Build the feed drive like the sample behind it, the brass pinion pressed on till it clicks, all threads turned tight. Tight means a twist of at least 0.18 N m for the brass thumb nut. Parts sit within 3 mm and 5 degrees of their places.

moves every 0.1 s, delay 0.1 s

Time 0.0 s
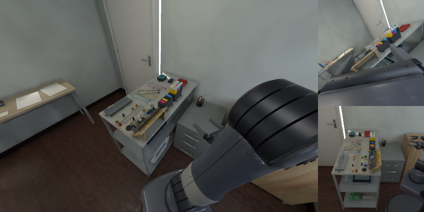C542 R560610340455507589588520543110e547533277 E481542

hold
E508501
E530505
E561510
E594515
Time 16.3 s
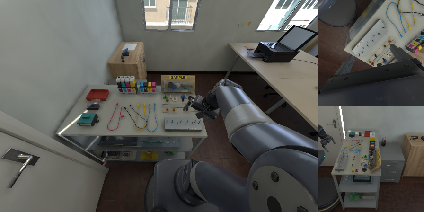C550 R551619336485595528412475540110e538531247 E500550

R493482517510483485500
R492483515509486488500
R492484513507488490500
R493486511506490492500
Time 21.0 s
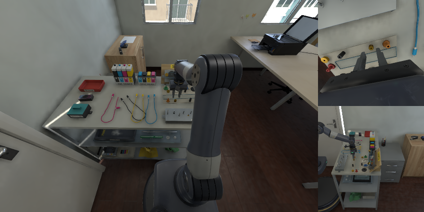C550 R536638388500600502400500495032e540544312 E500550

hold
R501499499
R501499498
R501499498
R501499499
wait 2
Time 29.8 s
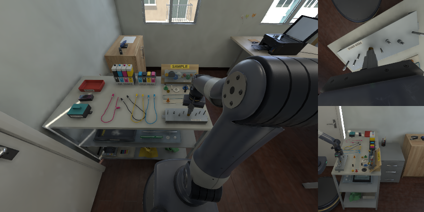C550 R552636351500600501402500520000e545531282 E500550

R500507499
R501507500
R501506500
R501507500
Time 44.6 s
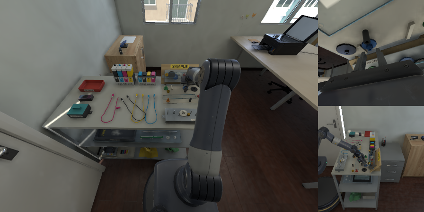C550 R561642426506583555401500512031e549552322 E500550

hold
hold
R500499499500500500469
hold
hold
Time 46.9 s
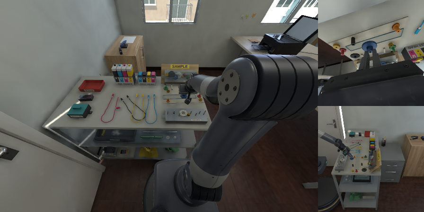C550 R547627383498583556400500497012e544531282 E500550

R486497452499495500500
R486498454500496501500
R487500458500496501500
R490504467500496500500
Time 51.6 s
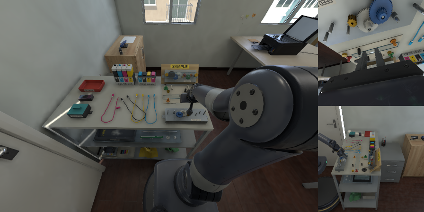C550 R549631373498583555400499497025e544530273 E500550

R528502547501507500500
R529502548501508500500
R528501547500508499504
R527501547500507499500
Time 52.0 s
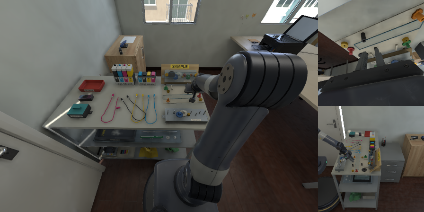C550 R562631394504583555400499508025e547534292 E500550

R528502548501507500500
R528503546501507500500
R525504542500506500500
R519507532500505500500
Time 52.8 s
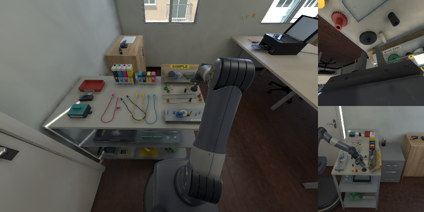C550 R579635423512583554403499523029e555550319 E500550

hold
hold
hold
R499498498
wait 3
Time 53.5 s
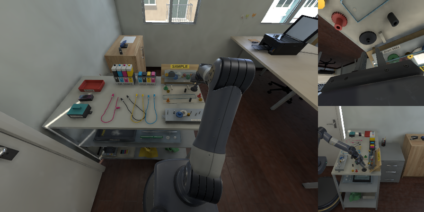C550 R578635423512583554403499523029e555549318 E500550

R500507499
R500515499
R500519499
R500519499
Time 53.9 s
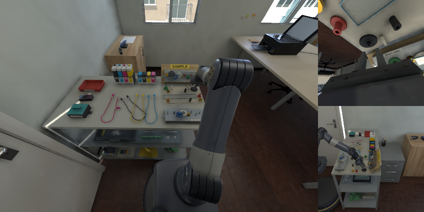C550 R578639423512583554403499523029e555550320 E500550

R500515499
R500510499
R501504499
hold
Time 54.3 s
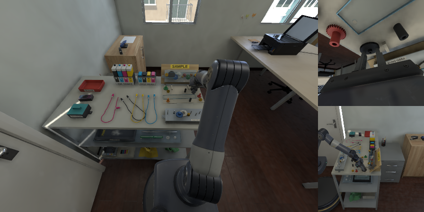C550 R578646423512583554403499522029e555553322 E500550

R500499499
R500499499500500500472
hold
hold
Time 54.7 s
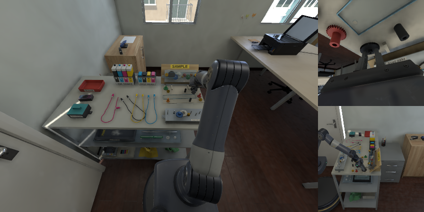C550 R579646423512583554403499522019e555553322 E500550

hold
hold
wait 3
R496491493
R490483486500498500500
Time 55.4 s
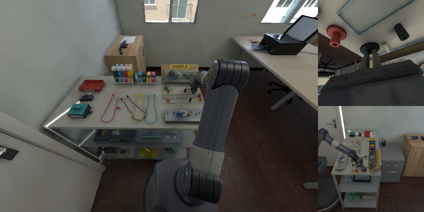C550 R579646423512583554403499523012e555553322 E500550

R481481475500496500500
R475484466500495500500
R472486460500494500500
R471489459500493500500
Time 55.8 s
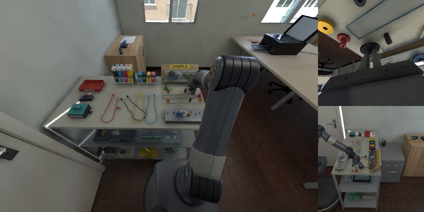C550 R571639413510583555402500518012e552545312 E500550

R471490459499493500500
R470491459499494500500
R470492459499494501500
R470492459500494501500
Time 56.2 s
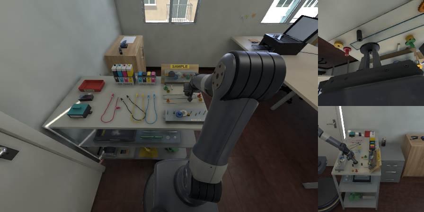C550 R558635395505583555400500508012e547536297 E500550

R472492461500494500500
R471493460499493500500
R472494462499493500500
R473494463500494501500
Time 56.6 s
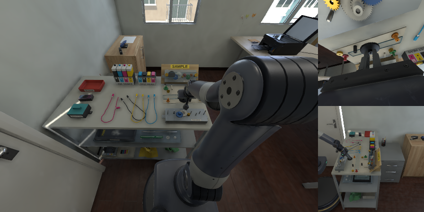C550 R545632377499583555400500498012e543531280 E500550

R473495462500494501500
R474497465499495500500
R479500472499496500500
R486503480500496501500
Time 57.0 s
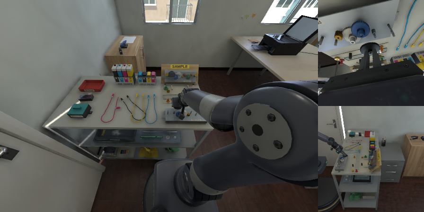C550 R533630362494583555401500490012e543529265 E500550

R493503490
hold
hold
hold
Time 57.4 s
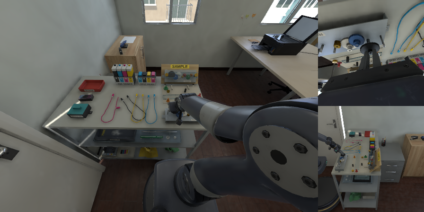C550 R529631356491583555401499486012e543529261 E500550

hold
hold
R501500500
R501501501
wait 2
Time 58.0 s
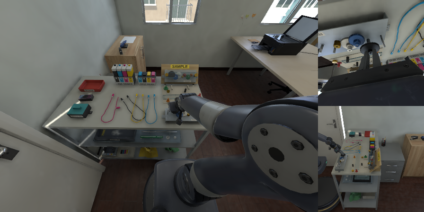C550 R529632357492583555401499486012e543529261 E500550

hold
R501500500
R501502500
R500504500
R500504499
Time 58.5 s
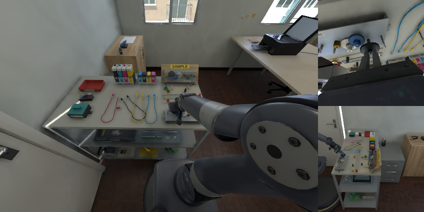C550 R529632357491583555401499486012e543529262 E500550

R501504499
R501504500
R500505500
R500505500
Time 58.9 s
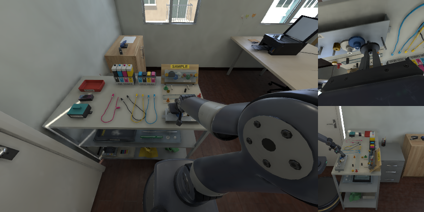C550 R529634357491583555401499486012e543529263 E500550

R501505500500500499500
R501505500
R500504500500500500500
hold
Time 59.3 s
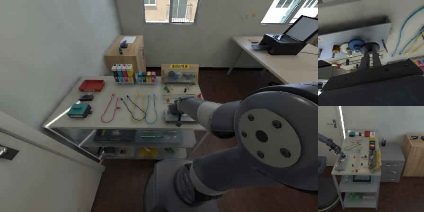C550 R529636357492583555401500486012e543529265 E500550

hold
hold
R501500500500500500510
hold
hold
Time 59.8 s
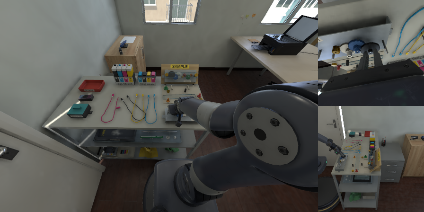C550 R529637357492583555401499487021e542529266 E500550

hold
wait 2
R506489504500501500500
R514480511500503500500
R527484522500506500500
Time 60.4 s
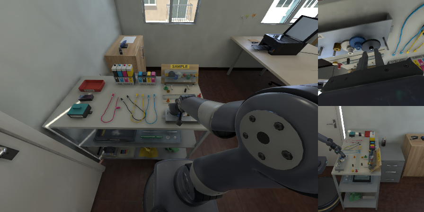C550 R531634358493583555401500488022e543529265 E500550

R539492532499509500503
R544498536499510500500
R544500536500510500500
R545501536500510500500
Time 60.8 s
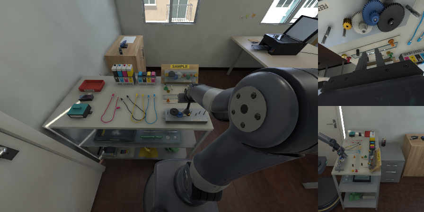C550 R547630371499584554400499500025e543530272 E500550

R544501535500510500503
R544500535500511499500
R544500536499511499500
R544501536499510500500
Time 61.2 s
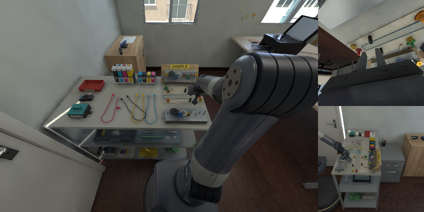C550 R569630389509585553402499518028e549534291 E500550

R542502533500509500500
R532506525500507499500
R521509517500505499503
R511507508
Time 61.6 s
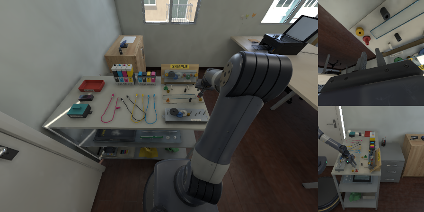C550 R582632400514585551404500528028e553538301 E500550

hold
hold
hold
hold
hold
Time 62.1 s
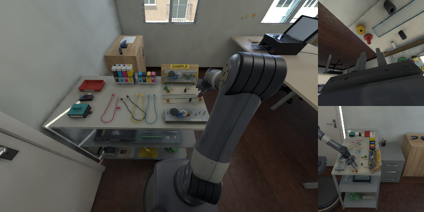C550 R584633401515585551404500529031e555540304 E500550

hold
hold
R500499499
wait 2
R500507499
R499515499
R499519499
R500519499
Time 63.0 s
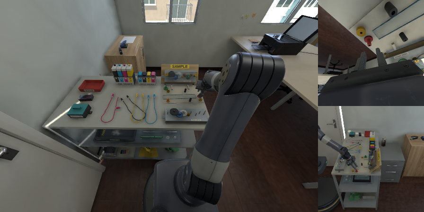C550 R584638401515585551404500529031e555541306 E500550

R501515499
R500511499
hold
hold
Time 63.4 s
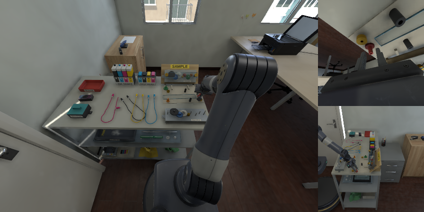C550 R584643401515585551404500529031e556543309 E500550

hold
R501499500500500500469
hold
R500500499
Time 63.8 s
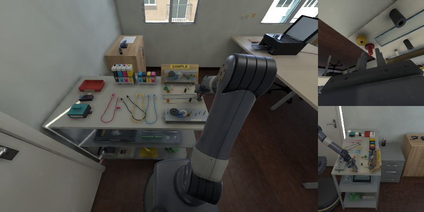C550 R584644401515585551404500529023e556543309 E500550

hold
hold
hold
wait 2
R496490493500501500500
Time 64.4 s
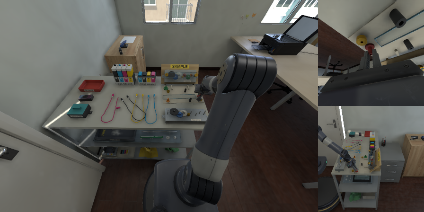C550 R584644401515585551404500529011e556543309 E500550

R491480484
R484476472500502500500
R479480462500503500500
R475483456500503500500
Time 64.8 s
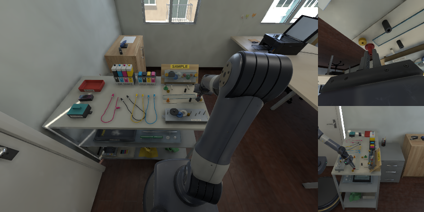C550 R579636392517585551405500532011e552538301 E500550

R474485455500503500500
R474487455500504500500
R475489456499504501500
R475490456499503501500
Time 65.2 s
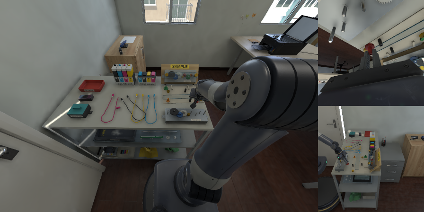C550 R567630373519584550407500537011e546531281 E500550

R476492459500503500500
R481497467
R486502476499502500500
R493503488
